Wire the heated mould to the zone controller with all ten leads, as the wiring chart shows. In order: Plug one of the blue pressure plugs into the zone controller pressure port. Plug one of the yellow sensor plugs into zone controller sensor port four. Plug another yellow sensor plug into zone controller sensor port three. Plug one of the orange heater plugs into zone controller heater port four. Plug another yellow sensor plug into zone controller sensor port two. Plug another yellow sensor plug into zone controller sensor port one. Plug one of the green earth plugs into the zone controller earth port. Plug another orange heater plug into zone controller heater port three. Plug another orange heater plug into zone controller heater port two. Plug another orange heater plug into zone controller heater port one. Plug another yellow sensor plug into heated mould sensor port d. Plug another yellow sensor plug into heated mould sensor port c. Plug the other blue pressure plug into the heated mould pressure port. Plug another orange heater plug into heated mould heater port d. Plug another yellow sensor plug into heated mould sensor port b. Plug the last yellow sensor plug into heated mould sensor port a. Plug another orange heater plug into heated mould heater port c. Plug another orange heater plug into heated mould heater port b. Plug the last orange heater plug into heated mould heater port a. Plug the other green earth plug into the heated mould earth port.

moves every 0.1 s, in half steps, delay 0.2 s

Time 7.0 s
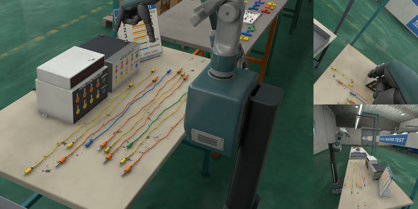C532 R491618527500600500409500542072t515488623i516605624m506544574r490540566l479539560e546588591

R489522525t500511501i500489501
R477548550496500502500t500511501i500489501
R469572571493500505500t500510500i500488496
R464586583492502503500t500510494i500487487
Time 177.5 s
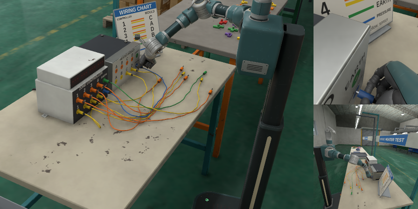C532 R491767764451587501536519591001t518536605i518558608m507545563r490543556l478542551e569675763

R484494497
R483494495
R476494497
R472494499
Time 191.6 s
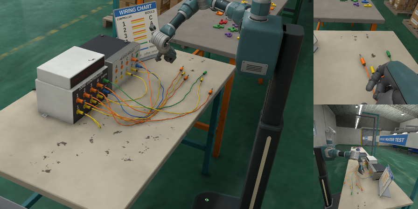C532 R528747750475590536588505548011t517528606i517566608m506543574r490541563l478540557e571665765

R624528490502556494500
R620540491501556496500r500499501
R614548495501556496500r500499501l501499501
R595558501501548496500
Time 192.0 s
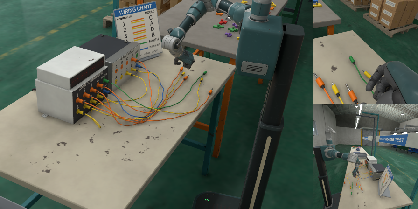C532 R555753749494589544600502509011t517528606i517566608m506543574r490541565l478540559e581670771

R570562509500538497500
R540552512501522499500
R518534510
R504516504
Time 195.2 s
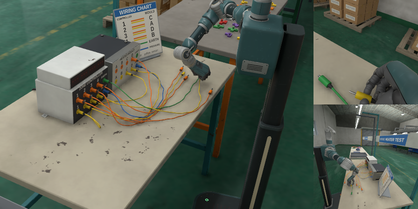C532 R572767756505590544599500489000t518535606i519556608m506543570r490540562l479539556e591676775

R387482453500444497500t501514492i503485490m500500497r500500497l500500498e404498452
R387488453499444499500t501515492m500500497l500500498e408490447
R388492454499446499500t501511494i502488493m500500497r500501497l500501498e417490445
R387492456500446500500t500506497i501492496e427496443
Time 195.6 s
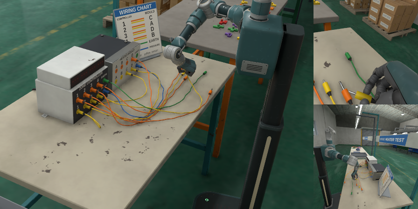C532 R547762746489590542595498530000t518535606i519556608m507543566r491540559l479540553e571675765

R385492454500444500500t500507496i502492495m500501498l500501499
R385494454499444499500r499501499l500501499
R385494454499444499500t501509495i502490494m500501499
R385494454499446499500t501511494i502489493r499502499l500501499
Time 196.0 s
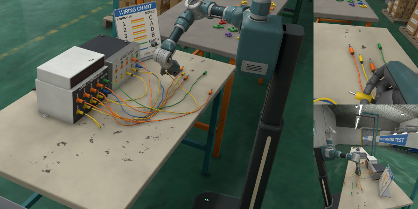C532 R521760736475591534575497566001t518534606i519556608m507544563r490541557l479541551e557674753

R384496456499450499500t501513493i502488492
R386500460499458499500t501514492i500486491
R398516474499476501500t502516491i501485490r500501500
R416530487
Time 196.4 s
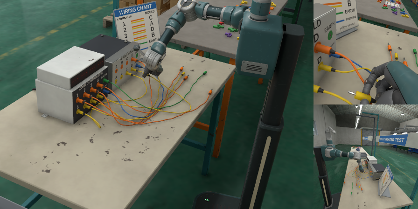C532 R496759726466591522547496588001t518534606i518556608m507545563r490542556l478542551e548673741

R443532498
R470526503
R490514505
R501504501500500500500t501513493i503487491
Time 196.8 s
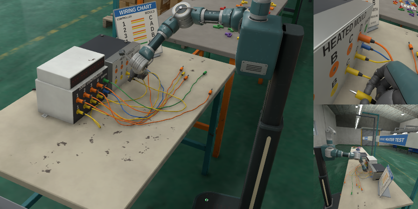C532 R482765725465591521544496590001t518535606i518556608m507545563r490543556l478542551e543678732

Rt501508496i502491495
Rt501506497i502493496
hold
Rt500507497
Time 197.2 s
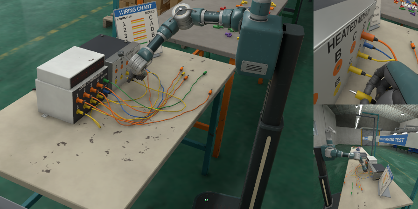C532 R482766725465591521544496590001t518534606i519556608m507545563r490543556l478542551e543679732

hold
hold
hold
hold
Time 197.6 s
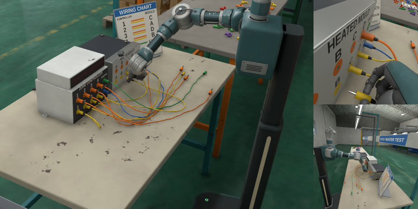C532 R482766725465591521544497590001t518534606i520556609m507545563r490543556l478542551e543679732

hold
R494500500500500497500
R487500502497500495500
R485500502495502493500
R485500502495502493500
R487500502
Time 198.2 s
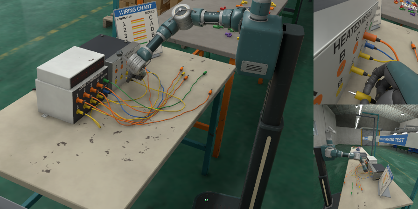C532 R480766726467592519544497590001t518534606i520556609m507545563r490543556l478542551e543679730

R490500502
R493500502
R493498502
hold
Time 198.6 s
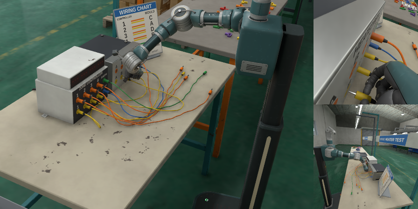C532 R477766727470594518544497590001t518534606i520556609m507545563r490543556l478542551e542680728

Rt501508496i500492495
Rt502507496
hold
R501498499501500499500
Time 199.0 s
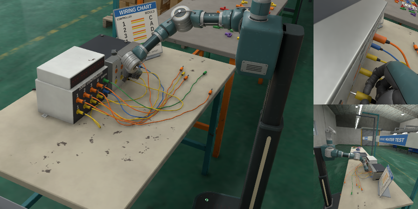C532 R476766727470594518544497590001t518534606i519556608m507545563r490543556l478542551e542680728

Rt501507497
hold
Rt501509496i502491495
R497500500t501511494i502489493
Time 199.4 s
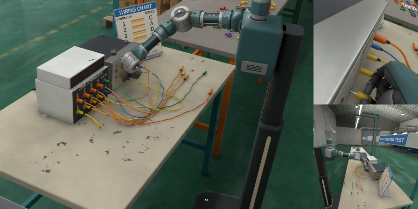C532 R476766727470594518544496590001t518534606i518556608m507545563r490543556l478542551e542681728

R494500500
R492498501t502514493i503487491
R490498499t502516492i503484490
R490498496t502518490i504482488
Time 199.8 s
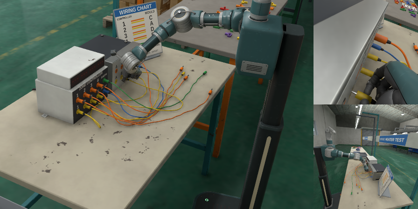C532 R475766727470594518544496590001t518534606i519556608m507545563r490543556l478542551e542681727

R489498498t503520488i505480486
R486498498t503522486i505478483
R484498497t504524484i506476481
R481496497
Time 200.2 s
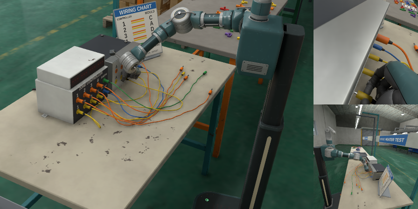C532 R474766728471594519545496589000t517535606i518556609m507545563r490543556l478542551e541682725

R479498497
R473498500
R473498500
R474498499
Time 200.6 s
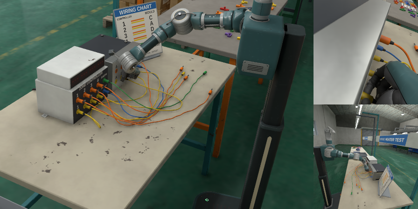C532 R473766728471594519545496589000t516537606i518557609m507545563r490543556l478542551e541683723

R480498498
R487498502
R496498504
R496498504
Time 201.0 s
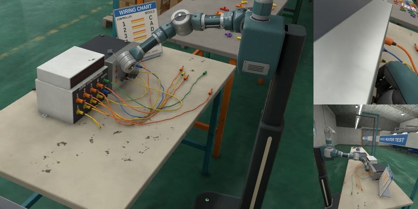C532 R472766728471594519545496589000t514537605i518558609m507545563r490543556l478542551e541683723

hold
hold
R499498499t504516490i504481488
R504498496t501505497i501494497
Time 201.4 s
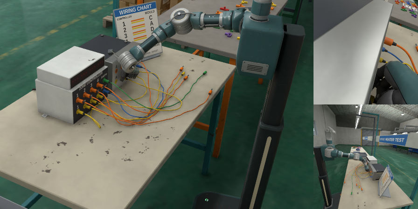C532 R473766728470594518544496590000t515537605i518558609m507545563r490543556l478542551e541682725

R505498497t500499500i500501500
R507496495
R512482495t500498500i500502500
R524466497t500498500i500502500
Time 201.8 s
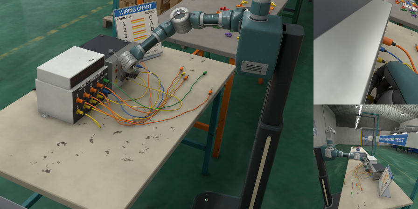C532 R473766728470594518544496590002t515535606i518559609m507545563r490543556l478542551e541681726

R552446511500502500500t500494500i499507499m500499502r500499502l500499501
R582438525500508500500t501494501i499507499m500499506r500497503l500498504
R596450537500526503500i499505499m500499508r500498506l501498506
R595470541500544503500t502498500m500499507r500500504l500500504
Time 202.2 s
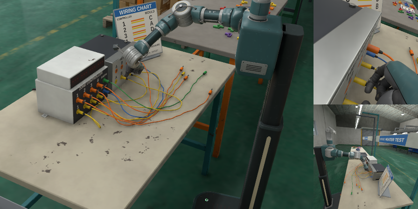C532 R483756731470594519546496589009t515530606i517565608m507544565r490542558l478541552e546672738

R590486543501554501500m500500505r500500503l500500502
R590494543501558499500t501500500i500499500m500500503r500500502l500500502
R595498544500558500500m500501502r500500502
R595498544501558501500r500500502
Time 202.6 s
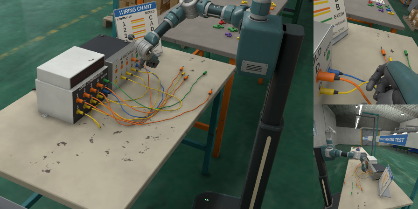C532 R503752741478593529575497566011t517528606i517566608m507543573r490541562l478540556e554670750

R593500545501556501500r500500502l501500502
R592504544501556501500r500500502
R590512543500556500500
R588520543500556500500r500499501l500499501
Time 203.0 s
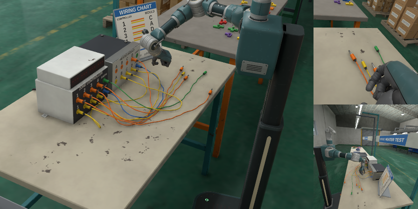C532 R524753751490593536595499530011t517528606i517566608m507544574r490541565l479540559e565672761

R585530543501556501500
R580540542501554501500
R566548537501548501500
R547552534501538501500
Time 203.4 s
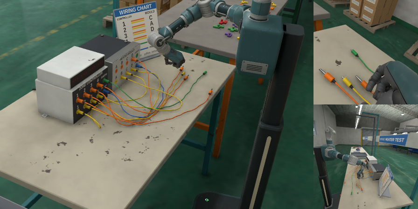C532 R542759761504593537599500489011t517528606i517566608m507544574r490540566l478539560e578675769

R528544525500520500500
R514530515
R506514505499500501500
hold
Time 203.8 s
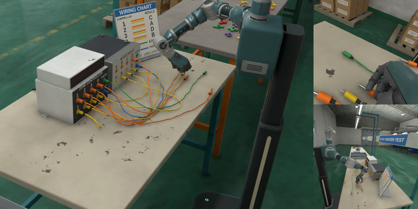C532 R549769768511593536596500471011t517528606i517566608m507544574r490540566l478539560e583680771

R501498499500500500500
hold
hold
R504490496500496500500t500503500i500497500
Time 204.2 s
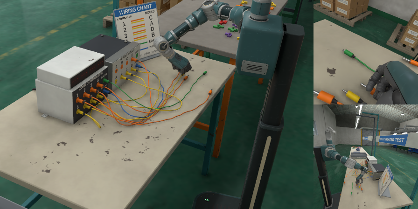C532 R549769768511593536596500471011t517528606i517566608m507544574r490540566l478539560e583680771

R507482495500490500500t501505500i501495500
R508484497496474499500i501495500
R507494498493456496500t500503500i501495500
R507498498493448496500i501495500
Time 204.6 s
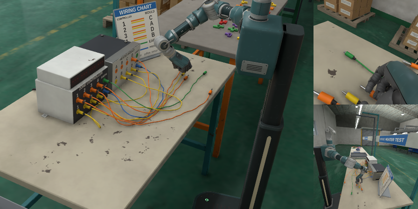C532 R550767768507593535598500481005t518532606i518561608m507544574r490540566l478539560e584678772

R507498498491446498500t500501500i500496500
R510498498491446498500t500502500
R510500498493446496500t500503500
R507500498493446496500t500501499i500498499
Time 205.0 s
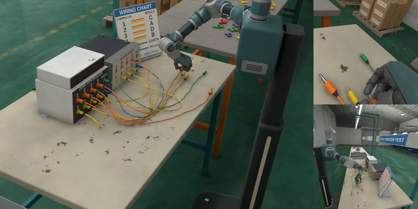C532 R551767768496595530598497520001t518534607i519557608m507544574r490540566l478539560e587676773

R505498497493446496500t500505496i501494496m500500498r500501498l501501498e519486509
R507498498493446496500t500499499i500500499m500500501r500501500l501500500
R507498498491446498500t500501501i500502501r500500501
R507500498491448498500t500499502l500500501
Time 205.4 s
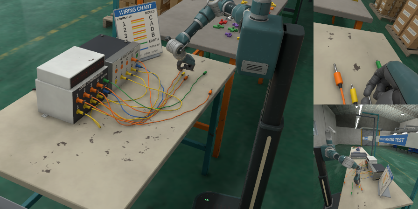C532 R552767768489597522581496558000t518538604i519553606m507544573r490541565l479539559e591674775

R507500498491448498500e543498512
R506498500493452496500
R506498500494460498500
R508506497497476500500
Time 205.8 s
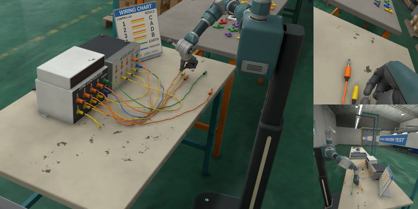C532 R553767768485598511553499585000t518537606i519556608m507544575r490540566l479539560e600672778

R511514496500490500500
R508516497500496500500
R504518498
R501520499
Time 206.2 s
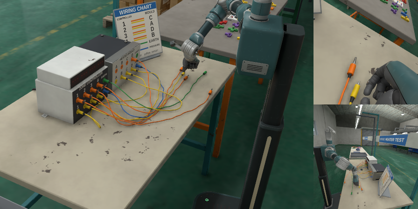C532 R555770767485599508543500590000t518537606i519556608m507544575r490540566l479539560e603673778

R503520500
R506518505
R508516509e508512499
R508514512e517512502
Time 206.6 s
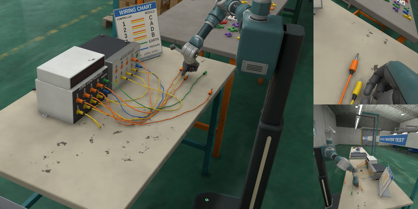C532 R555774768484598508543500590000t518537606i519556608m507544575r490540566l479539560e601674778

R509512514e517510502
R508508512
R506506508
R496502504
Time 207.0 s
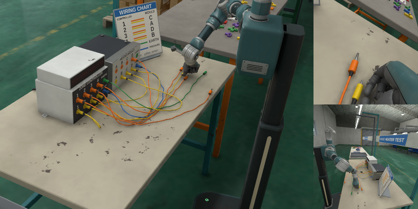C532 R557777771484598508543500590000t518537606i519556608m507544575r490540566l479539560e604676778

R486500504
R480498501
R482496503
R492484501
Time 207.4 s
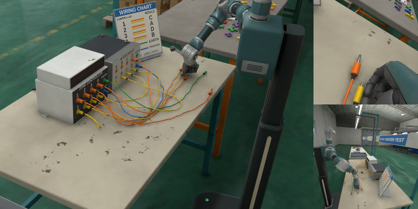C532 R554778773484598507543500590000t518537606i519556608m507544575r490540566l479539560e603677778

R505470494
R523456486
R536448481
R528464487
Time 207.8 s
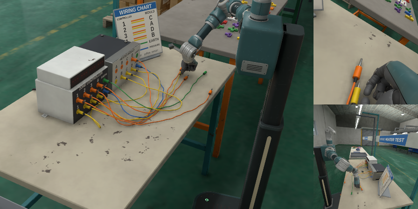C532 R555772772484598507543500590000t518537606i519556608m507544575r490540566l479539560e606675779

R511486494
hold
hold
hold
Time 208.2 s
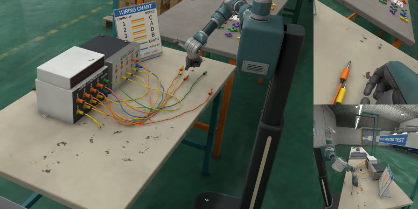C532 R558768770484598507543500590000t518537606i519556608m507544575r490540566l479539560e610673780

R503482497t500497500i499503500
R500466497500504500500t500492501i499509500
R498462496504518501500t500491502i499509500
R497464495509532502500t500494501i499506500
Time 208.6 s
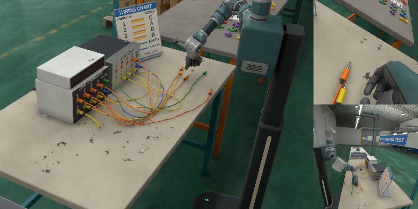C532 R558764770484599507544500590003t518534606i518560608m507544575r490540566l479539560e612672780

R491474492510542504500t500498500
R487486491510548504500t500499499
R484496488510550504500
R482500487510550504500e443510486
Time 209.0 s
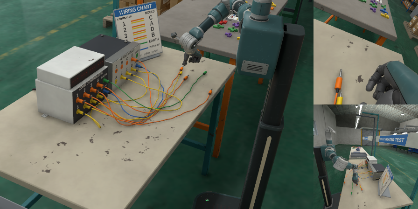C532 R556759769486597518568496573011t518528607i517566608m507544575r490540566l479539560e605673779

R481502488511548502500e444510485
R481502488511548502500e454514486
R481502488510548504500e459514485
R481502488510548504500
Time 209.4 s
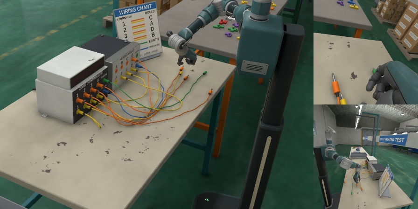C532 R552759768492595530590494543012t518528607i517566608m507544575r490540566l479539560e593676776

R481504488510548504500
R481506488510550504500
R482508490510550504500e465512482
R484508491510548504500e466502484
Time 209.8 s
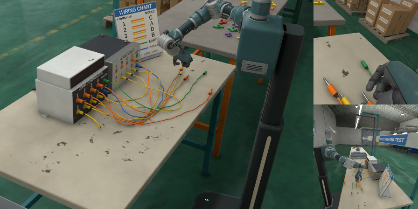C532 R548760766503593538600494507012t518528607i517566608m507544575r490540566l479539560e585679772

R488512495510548504500e471504485
R493516499509546505500
R499522504507540504500
R502526507506532502500
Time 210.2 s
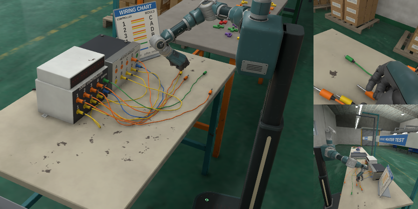C532 R545763765515590541596498471012t518528607i517566608m507544575r490540566l479539560e579680769

R505526507504518501500
R505524507
R504514504
hold
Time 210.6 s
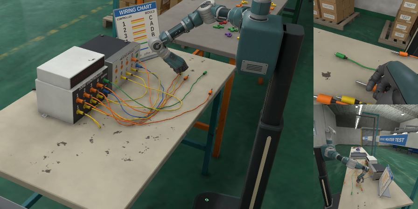C532 R546769767520589541590500456012t518528607i517566608m507544575r490540566l479539560e578684768

hold
hold
R504488498500496500500t500505500i501495500
R508482499497492500500
R510486498496476499500i501495500
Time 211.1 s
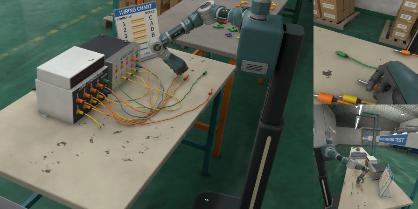C532 R546769767519589541591500458011t518529607i518565608m507544575r490540566l479539560e579683768

R508494499493458496500t500502500i500495500
R507498498490450496500i500496500
R507498498490450496500t500502500
R508498499490450496500t500503500
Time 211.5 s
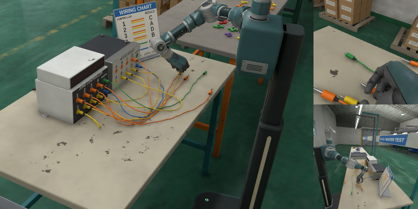C532 R547767768510591540599496483003t518533607i518558608m507544575r490540566l479539560e581681770

R508498499491450498500t500504500
R508498499491450498500t500503497i501495497m500500499r500500499l500500499
R507498498490452496500t500500499i500499500l501500500
R507498498491452495500t500501499i500497499e513482509
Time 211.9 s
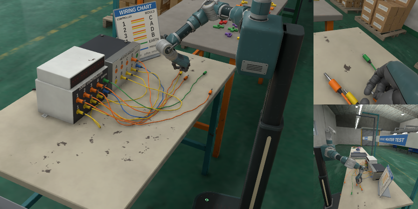C532 R549767768498593536598494521000t518537606i519556608m507544574r490540566l479539560e584679772

R506498500493450496500t501507497i501494497m500500497r500500497l500500498
R506498500490450496500t500500501i500501500m499500500r500500501l499500500
R508500499490450496500i499504502r500500501l500500501
R506500500491450498500i499504502m500500502
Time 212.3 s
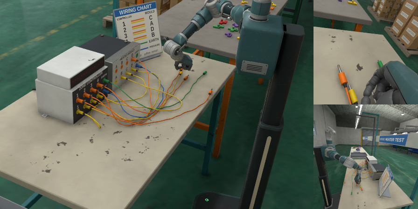C532 R549767768489596527583494556000t518540604i519552606m507544572r490540564l479539558e589676774

R506498500491450498500t500499501m500500501
R506498500490450496500
R506498500490452496500
R506500500491456498500e552500511
